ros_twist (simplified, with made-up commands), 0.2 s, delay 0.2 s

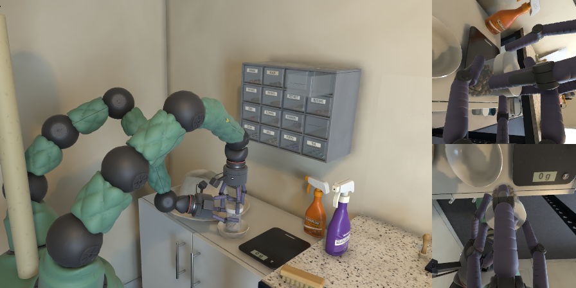R 599 -119 164, 0 0 -100, 50 -86 0, 69. L 600 -122 147, 85 -46 -25, 22 -12 97, 65. Camera -207 -887 722, 65 70 -29, 74 -68 2

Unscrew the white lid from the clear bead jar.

right_twist: {linear: {x: -0.002, y: 0.001, z: 0.001}, angular: {x: 0.02, y: 0.00, z: -1.96}}
right_gripper: {position: 0.069}
left_twist: {linear: {x: 0.000, y: 0.000, z: 0.000}, angular: {x: 0.00, y: 0.00, z: 0.00}}
left_gripper: {position: 0.051}
